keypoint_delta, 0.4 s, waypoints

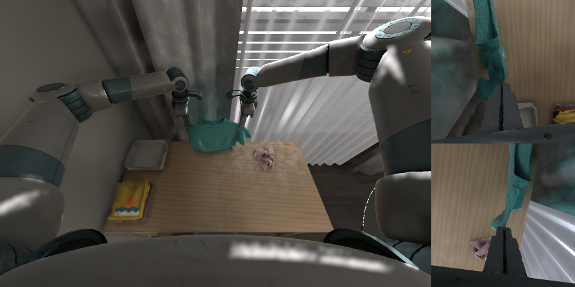R 139 563 523, 0 100 4, -1 -4 100, 2. L -147 564 520, 0 100 4, 1 4 -100, 3. Base. Head 0 54. Camera 1657, 0 82 58, 100 0 0

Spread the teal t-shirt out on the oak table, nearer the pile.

R501545443499501507499500498 L500545443499501508499501499 B500500500
